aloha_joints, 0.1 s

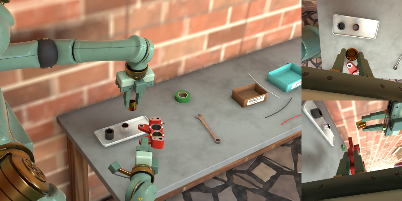R joints 40 26 -68 85 -138 -12 -83, 533 29 126, 58 81 0, 0 0 100, 12. L joints 77 20 -64 72 111 -136 -3, 568 163 188, 1 13 -99, 99 -15 -1, 29. Torso joints 356. Camera -76 -835 1071, 47 65 -59, 83 -55 6
[1.338, 0.341, -1.116, 1.264, 1.938, -2.368, -0.054, 0.27, 0.703, 0.455, -1.184, 1.490, -2.413, -0.214, -1.456, 0.11, 0.356]

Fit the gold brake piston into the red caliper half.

[1.378, 0.196, -1.141, 1.175, 1.866, -2.387, -0.170, 0.17, 0.702, 0.455, -1.184, 1.489, -2.414, -0.223, -1.455, 0.00, 0.356]
